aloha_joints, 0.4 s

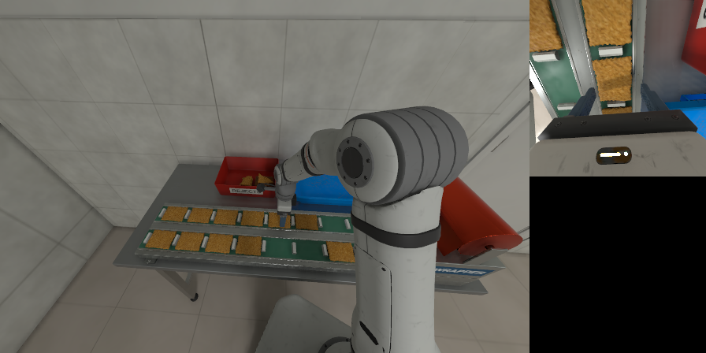R joints -45 26 115 0 39 109, 391 333 78, 0 0 -100, 90 44 0, 82. Torso joints 490. Base. Head 29 44. Camera -6 191 686, 63 36 -69, 49 -87 0
[-0.786, 0.449, 2.008, 0.004, 0.689, 1.900, 0.75, 0.490, 0.000, 0.000, 0.000, 0.514, 0.761]

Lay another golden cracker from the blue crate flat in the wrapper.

[-0.601, 0.454, 1.895, 0.005, 0.798, 1.594, 0.75, 0.490, 0.000, 0.000, 0.000, 0.514, 0.761]
